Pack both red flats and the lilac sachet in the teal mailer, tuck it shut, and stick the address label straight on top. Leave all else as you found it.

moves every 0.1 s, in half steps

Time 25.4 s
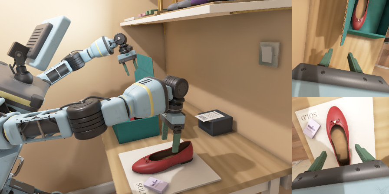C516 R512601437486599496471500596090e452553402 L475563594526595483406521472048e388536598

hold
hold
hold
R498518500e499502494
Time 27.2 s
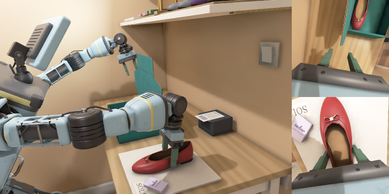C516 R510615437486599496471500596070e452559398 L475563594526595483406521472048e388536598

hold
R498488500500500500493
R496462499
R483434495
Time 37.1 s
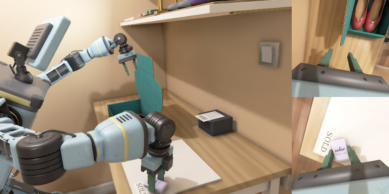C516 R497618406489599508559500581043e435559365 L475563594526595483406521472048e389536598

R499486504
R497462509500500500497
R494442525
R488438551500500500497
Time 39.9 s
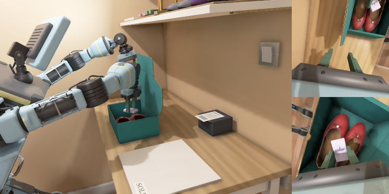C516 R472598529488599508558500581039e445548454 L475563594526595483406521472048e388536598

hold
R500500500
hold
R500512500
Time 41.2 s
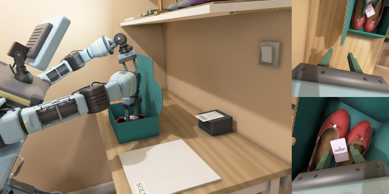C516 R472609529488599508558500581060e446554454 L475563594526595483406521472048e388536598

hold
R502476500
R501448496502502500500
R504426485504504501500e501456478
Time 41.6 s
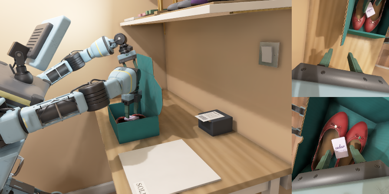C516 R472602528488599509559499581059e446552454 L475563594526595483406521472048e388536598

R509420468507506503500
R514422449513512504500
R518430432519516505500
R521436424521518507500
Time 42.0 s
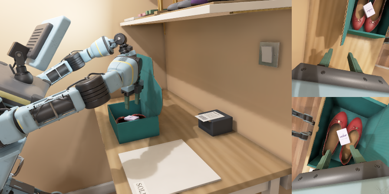C516 R475586517487597521566493575059e450544439 L475563594526595483406521472048e388536598

R522438422524520508500
R523440424524520508500
R525442423524520508488
R528444423522520509500
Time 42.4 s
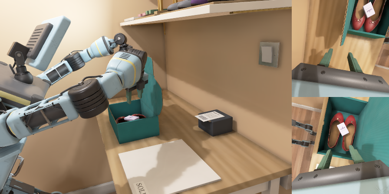C516 R481573500486591540577485562048e452542415 L475563594526595483406521472048e388536598

R536450421522520509500e488500413
R545458422524520508500
R552466421524520508500
R559472422524520508500
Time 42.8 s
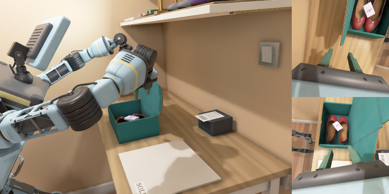C516 R491565483488581557587481546047e450544398 L475563594526595483406521472048e388536598

R564472429523520507500
R571476447521518507500
R574480468519518507500
R566488496515514506500
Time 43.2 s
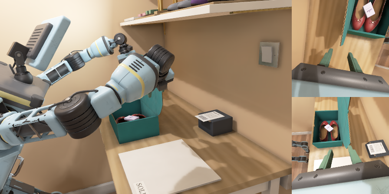C516 R506560473492571570593480531047e449547394 L475563594526595483406521472048e388536598

R551496512509508503500
R526500514
R509500507
hold
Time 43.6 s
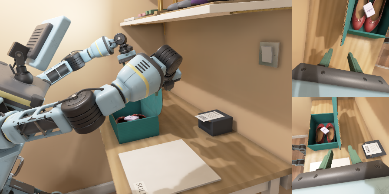C516 R511559475493569572594480528047e451547400 L475563594526595483406521472048e388536598

hold
R494510513497500509500 L500510484497498509500
R488522526495500517500 L499518466495498517500
R487532536495500519500 L505520453495498519500
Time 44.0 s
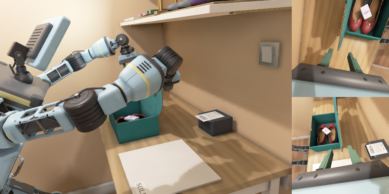C516 R509562479488570570595488529047e452547403 L475565590519596481405513471048e391537595

R488534538496500515500 L508516450494498515500
R489530534497500509500 L511512456497500509500
R492520528 L509510466
R496512515 L505506481
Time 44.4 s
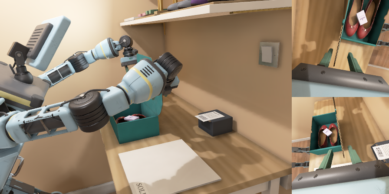C516 R507568485484571569595493529047e453550408 L477567581513597479405507471048e396537590

hold
R500500500
R500498500500500500460 L500500500500500500460
R500498500500500500460 L500500500500500500460
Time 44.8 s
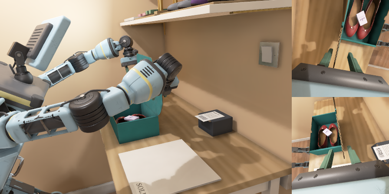C516 R507568486484571569595493529037e453550408 L477568581514597479405507471041e396537590

R500500500500500500460 L500500500500500500460
R500500500500500500471 L500500500500500500466
hold
hold
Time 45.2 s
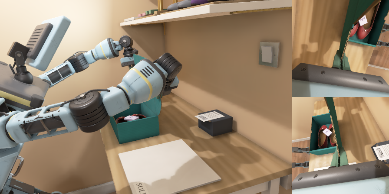C516 R507568486484571569595493529002e453550408 L477568581514597479405507470002e396537590

hold
hold
R492502499502518500500e491496453 L491500497500484498500e481490519
R481502497504534499500 L483500495498468498500
R473502496504540499500 L478500491498460498500
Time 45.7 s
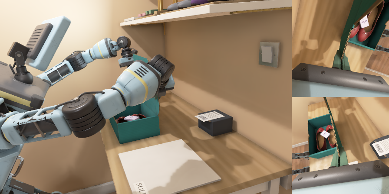C516 R505568485496570572599493513002e451550399 L474568580518597481410508456002e393536594

R473502498504538499500 L482500491498460498500
R474502500504538499500 L484500490498460498500
R474504502504538499500 L484500488498460498500
R474504504504538499500 L484500486498458498500
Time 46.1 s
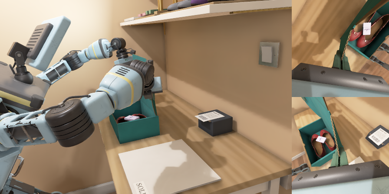C516 R500569485517567572598492484002e446548385 L471568578525596485427508432002e386535600

R477504506502538502500 L483500484496458499500
R477504508502538502500 L485500484496460499500
R477504508502540502500 L487500484498460498500
R479504509502538500500 L489500481498460498500
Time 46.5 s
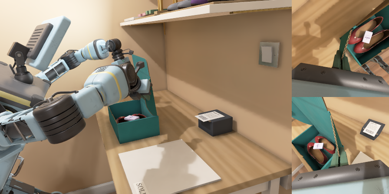C516 R495569486538565566589493455002e442543380 L468569574530595491450507414002e381534603

R479504511502538500500 L489500481498460498500
R482504513502538502500e497466517 L491500481498460498500e491482497
R482504513502538502500 L493500481495460497500
R482504515502538502500 L495500481495462497500e503494495
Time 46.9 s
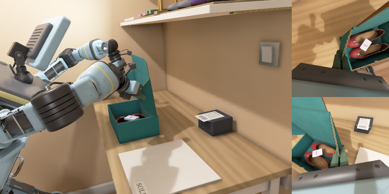C516 R491569489555563554573495432002e442537383 L466569570533594497478505403002e379531603

R484504515502540502500 L497500480497460496500e508504497
R486504516502540502500 L497498480497460496500e509498493
R487504518502538502500 L499498480495460497500e508490489
R489504518504538499500 L499498480495462497500e510484484
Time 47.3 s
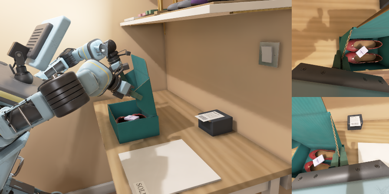C516 R487570493569562538550498414002e444532393 L465570566535594505507503400002e381531601

R489504518504538499500 L499500480497462494500e510494488
R488506516504534497500 L497502480497466492500e512508496
R488508514505528493500 L495504483498472490500
R488510512507526491500 L496506484498474488500
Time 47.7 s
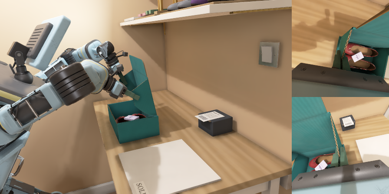C516 R485571496579557524528501404002e445528405 L465571562538592512530500405002e383531600

R487512510506524489500 L494508485500476486500
R484518502507516483500 L486514488503484479500e490512514
R479526495508506474500 L478520491508494472500e480528529
R478530491508500470500 L475524494510502470500
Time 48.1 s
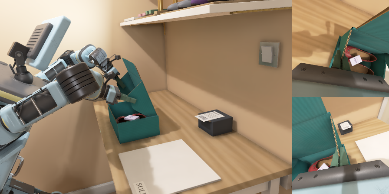C516 R481575496588542520520504402002e447529412 L461574559552583519539497408002e380533603

R478530489506498471500 L475524496510504470500
R480532489504496471500 L477526497512506470500
R484532488504494471500e509522519 L479526497512506472530
R491522491501496482500 L488516498507504483500
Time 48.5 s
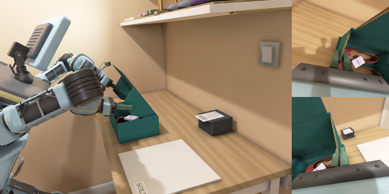C516 R477581494594521526525503403002e449534415 L456580559569569523534497406018e375538608

L494506499
hold
L500502500
R500502500500502502500
hold
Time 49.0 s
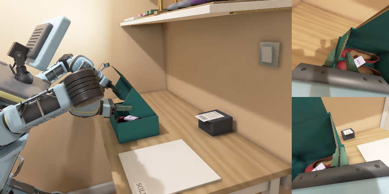C516 R477581494595520525526503403002e449535416 L456580559570568523534497406032e375539609

hold
hold
L485478496
L471452494
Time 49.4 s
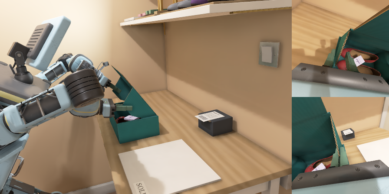C516 R477581494595520525525503403002e449535416 L454577558569568523534497406032e374538609

L462430502e471484511
L462422516502504502500e468498515
L473432535507514507500e463512522
L487448549514524512500
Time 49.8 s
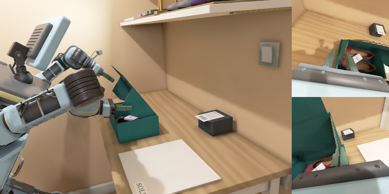C516 R477581494595520525525503403002e449535416 L447562563569570520527502404032e367537612

L494458550516530514500
L495460543517532516540e478516514
L500464536519532515540
L507466531518530513540
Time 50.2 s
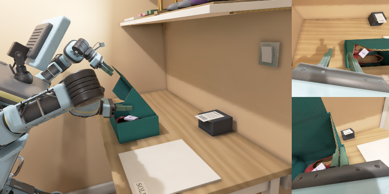C516 R477581494595520525525503403002e449535416 L447554572565575514503516401056e361540615

L517462520518530513540
L528462510517532516531
L537462502517532516500
L539462502518532513500
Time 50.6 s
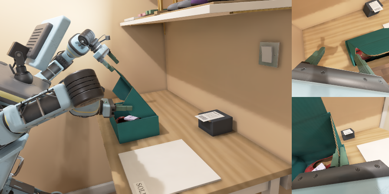C516 R477581494595520525525503403002e449535416 L453545574559580509478526406094e366536612

L538462500518532513500
L536464500518530513500
L536466498518530513500
L535468492516532514500
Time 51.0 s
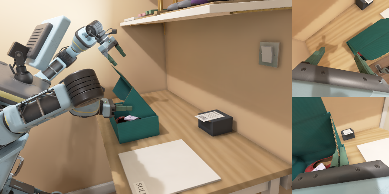C516 R477581494595520525525503403002e449535416 L461538574552585506454534418094e375531605

L529480479516532514500
L523490464518530513500
L519498453518530513500
L518502447516532514500
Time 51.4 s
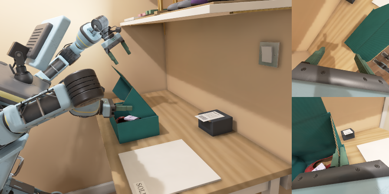C516 R477581494595520525525503403002e449535416 L466535566545589506433538436094e383526596

L518506447516532514500
L516506447518530513500
L516504445518530513500
L516502445516530514500
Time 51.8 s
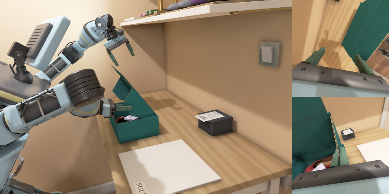C516 R477581494595520525525503403002e449535416 L470536554537593508417537459094e392523586

L518506436514528512500
L520510430511522508500
L520512434507512505500
L516510447
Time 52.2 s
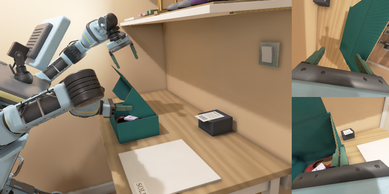C516 R477581494595520525525503403002e449535416 L474538541532594510410534473094e399522574

L510506470
hold
hold
hold
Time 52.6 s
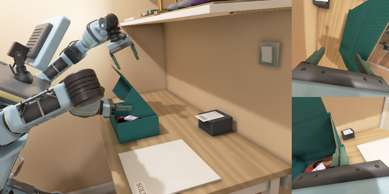C516 R477581494595520525525503403002e449535416 L474539538533594510410534472094e400522571

L479510495499500504500e490496514
L460522490497500509500
L456538491496500513500
R502502498 L462554490495502519500
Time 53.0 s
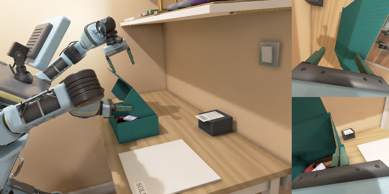C516 R476582494595520526526503404003e449535416 L467544536526596508408527471093e398522575

L475568494493502523500
L485576496493502523493
L496576501495500523500
L507574503495500521477
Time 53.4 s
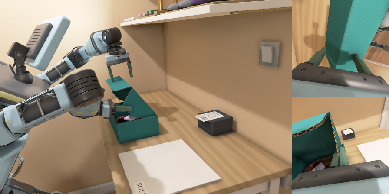C516 R476582494595520526526502403002e449535416 L464558535509600503405510471080e401529577

L509568505495500521500e517526493
R500498502500500502528 L509560505495500519500e511514492
L504538501
hold
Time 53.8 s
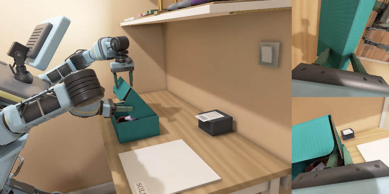C516 R477581494595521525525502403026e449535416 L465567536499600499404498471065e404533576

L502506502500500500500
R498502498
R483508493 L504504501
R464514489
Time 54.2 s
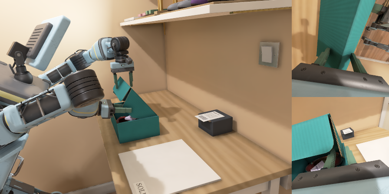C516 R474582493595521525525503403030e450535416 L465567536498600499404498471065e404533575

R451516485
R451516481500502500500e500504524
R475512468498512500500e495488521
R504506451496522499500e491478509
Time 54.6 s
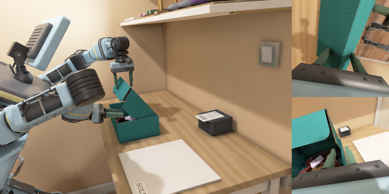C516 R466585487596521520520502402030e450535420 L465567536498600499404498471065e404533575

R530500431493532497500e494484489
R538500419492534499500e497496470
R528500445496524499500
hold
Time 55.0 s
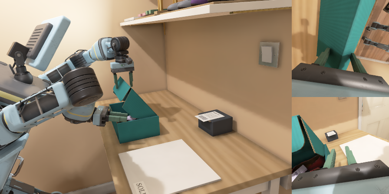C516 R472585474598520500501498400030e449533416 L465567536498600499404498471065e404533575

R500500500
hold
R502500500498498500527 L502506502501500496500
R512500496492496501500 L498514500506502485500
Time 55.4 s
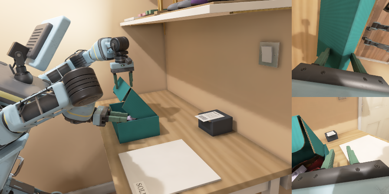C516 R473585474598520501501497400046e449533416 L465568536500600500404500471065e404533576

R521498493484492500500 L491522497508504474500
R525496490476486500500 L485528496510504470500
R527496490470484501500 L483530497508502472500
R525496490468482501500 L483532497506500475500
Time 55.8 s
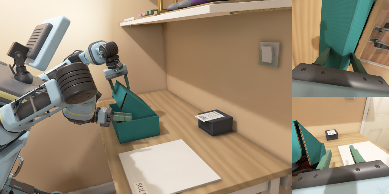C516 R478584472598521506511478403057e447529410 L461573534519598505406520474065e399534584

R525496492465482499500e490492459 L485534496506500475503
R523496490465482499500e496514446 L488536498507500479500
R525498490467482499500e497526444 L492538499505500483503
R525498492467482499500e497528442 L494540499504500485500
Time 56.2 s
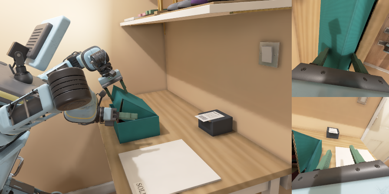C516 R483583470596522514523455414057e445530399 L458580534533594509410534475071e396536590

R525498494465482499500e495528444 L496540499504500485500
R526498496466482501500e492526451 L498538500504500487500
R526498496468482501500e491524453 L500534500
R526498496467482499500e493528457 L498524500497498509500e504508497
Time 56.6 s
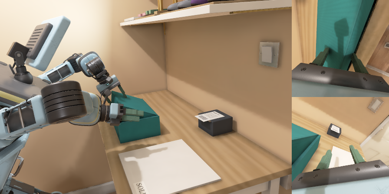C516 R488583469594527521534435432057e444536389 L457587533540591511412541476071e395538592

R526498498465482499500e494528462 L496516501494498525506e507504493
R526498498465482499500e493526467 L494512499491500534500e512506488
R526498498465482499500e492516473 L490514498489500536507
R524498498465482499500e493512479 L483520497491500534500
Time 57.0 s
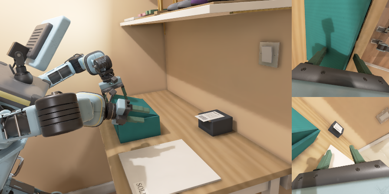C516 R494582469591532525541420455057e442541382 L455588533518598505406519473085e397539590

R526498500465482499500e493506483 L485524496492500530500
R526498500467482499500e492498487 L490522498495500521500
R524496498467482499500e494502489 L494522499496500513500
R524498496465482499500 L494524499
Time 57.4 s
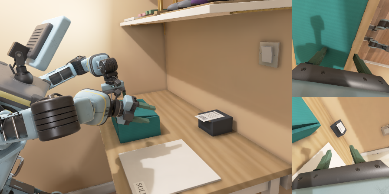C516 R499581468588539528544412482057e441542379 L453592532506600501404506473085e399542589

R524500496465482499500e495496495 L496524499
R524498498468482501500e497502496 L498524500500500502500
R526498498470484501500 L500520500
R524498496476486500500 L500514500500500502500
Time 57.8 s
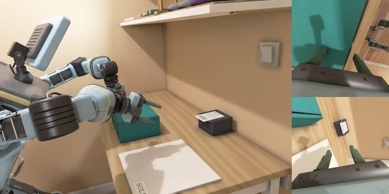C516 R505581468584545529545411508057e440541378 L453597532506600501404506473084e399544589

R518500497482490499500 L500512500
R512498498490496500500e502504502
Re502504500
hold
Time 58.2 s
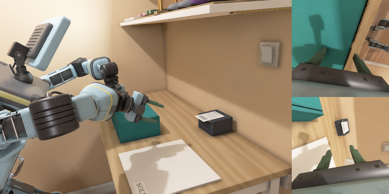C516 R507581468583547529544412516057e440541378 L453597532505600502404506473084e400544589

hold
R500496524 L500476502
R504492550 L503450508500500498460
R528496562 L510432527496502490460
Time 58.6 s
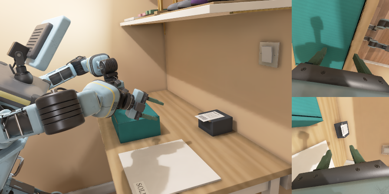C516 R507580474583547529544412515057e443539383 L453591533507600501404507473084e399542589

R556506560 L518432548494502485460
R579514551e529508568 L527446573493502479500
R592520542e524510563 L534466590492502475500
R597522536e524520565 L533478594492502473500
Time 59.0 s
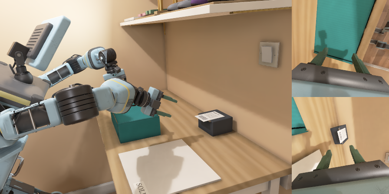C516 R525583485583547529544412515057e449541397 L459581549523597495406521474069e390541598

R594528534e523526567 L532484588492502475460
R586534531 L526486573495502481460
R577542526 L518490554496502484460
R562540519 L511494529498502490467
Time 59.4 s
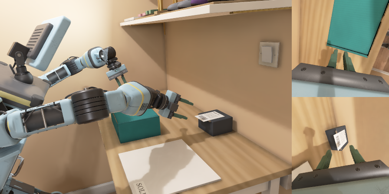C516 R542591491583547529544412516057e453548412 L464578564536593491409533474012e381545607

R543532514
R523518507
hold
L500500500
hold
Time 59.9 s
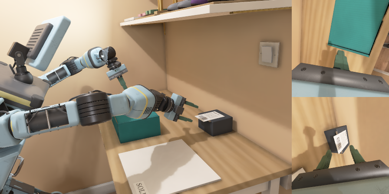C516 R546594493584547529544412516057e454552417 L464578564537593491409533475000e380545607

hold
hold
R515508504
R528514508500498502500
R534520513
